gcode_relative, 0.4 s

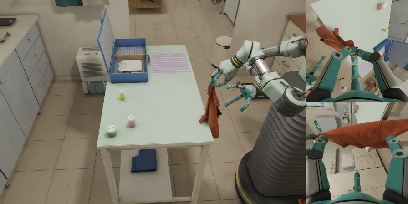R 465 -70 950, 90 41 -18, -34 39 -85, 142, tips 0 -82 146, 71 41 146, -71 41 147. L 615 -14 1123, 51 -18 -84, 85 22 47, 2, tips 0 4 147, 9 -4 148, -5 -12 149. Base. Camera 944 952 1855, -2 -75 -66, -100 4 -1

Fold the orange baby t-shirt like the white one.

T2 G91 G1 X-0.8 Y-0.7 Z0.6 A0.0 B0.0 C0.0 S47.8
T2 M100 (thumb) 0.0 0.8 1.2
T2 M100 (index) 0.7 -0.3 1.3
T2 M100 (middle) -0.3 -0.4 1.7
